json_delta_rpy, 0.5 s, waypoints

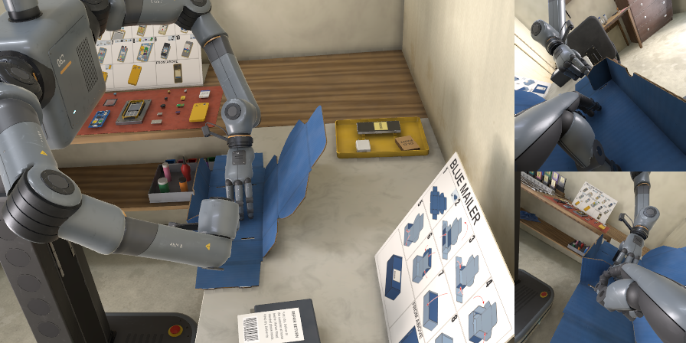R 401 -142 837, -15 10 -98, 1 99 10, 0, tips 35 77 94, 29 109 121, 6 40 65, -13 37 59. L 423 50 817, -1 -3 -100, -7 100 -3, 96, tips 18 8 122, 29 -106 123, 6 -107 125, -18 -107 121. Base. Camera 660 -1117 1686, -13 82 -55, 99 9 -10

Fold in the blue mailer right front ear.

{"right": {"position": {"x": -17.3, "y": 36.0, "z": -0.8}, "rotation": {"roll": -2.8, "pitch": 3.5, "yaw": 8.7}, "thumb": {"thumb_x": 0.0, "thumb_y": -0.1, "thumb_z": 0.0}, "index": {"index_x": 0.0, "index_y": 2.0, "index_z": -1.0}, "middle": {"middle_x": 0.0, "middle_y": -0.4, "middle_z": 0.6}, "ring": {"ring_x": 0.2, "ring_y": 0.0, "ring_z": -0.1}}, "left": {"position": {"x": -2.2, "y": 3.0, "z": -6.6}, "rotation": {"roll": 1.3, "pitch": 0.8, "yaw": -0.2}, "grip": 0.98, "thumb": {"thumb_x": 0.5, "thumb_y": -0.5, "thumb_z": 1.0}, "index": {"index_x": 0.2, "index_y": 0.1, "index_z": 0.1}, "middle": {"middle_x": 0.0, "middle_y": 6.1, "middle_z": 1.6}, "ring": {"ring_x": -0.1, "ring_y": 0.1, "ring_z": 0.0}}}
